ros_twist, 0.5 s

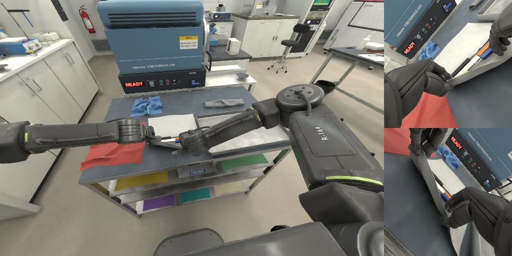R 489 -46 15, 10 2 -99, 98 18 11, 19, tips 13 24 105, 18 55 106, 4 55 105, -10 55 102, -24 57 92. L 514 94 53, 0 0 -100, -99 14 0, 0, tips 13 -38 102, 18 -49 105, 3 -46 104, -11 -44 102, -23 -46 92. Base. Camera 133 -15 512, 68 -13 -72, -19 -98 0

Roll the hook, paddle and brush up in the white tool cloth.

right_twist: {linear: {x: 0.000, y: -0.035, z: 0.003}, angular: {x: -0.02, y: 0.03, z: -0.09}}
right_gripper: {position: 0.015}
right_thumb: {thumb_x: 0.000, thumb_y: 0.004, thumb_z: 0.000}
right_index: {index_x: 0.000, index_y: -0.003, index_z: -0.001}
right_middle: {middle_x: 0.000, middle_y: -0.002, middle_z: 0.000}
right_ring: {ring_x: 0.000, ring_y: -0.004, ring_z: 0.000}
right_little: {little_x: 0.000, little_y: -0.004, little_z: 0.000}
left_twist: {linear: {x: 0.000, y: 0.000, z: 0.000}, angular: {x: 0.00, y: 0.00, z: 0.00}}
left_gripper: {position: 0.000}
left_thumb: {thumb_x: 0.000, thumb_y: 0.000, thumb_z: 0.000}
left_index: {index_x: 0.000, index_y: 0.000, index_z: 0.000}
left_middle: {middle_x: 0.000, middle_y: 0.000, middle_z: 0.000}
left_ring: {ring_x: 0.000, ring_y: 0.000, ring_z: 0.000}
left_little: {little_x: 0.000, little_y: 0.000, little_z: 0.000}
cmd_vel: {linear: {x: 0.000, y: 0.000}, angular: {z: 0.000}}
